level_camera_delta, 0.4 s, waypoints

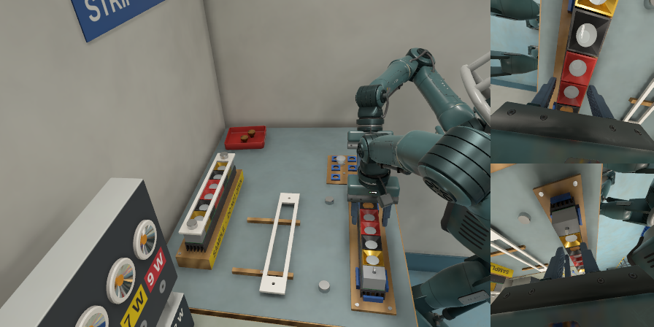R 253 602 772, -11 87 -48, 97 0 -23, 30. L 228 648 660, 0 100 0, -97 0 22, 60. Base. Camera 715, -7 56 83, 99 12 0

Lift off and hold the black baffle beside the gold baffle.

R500522500501500500500 L512500548501499500500 B500500500
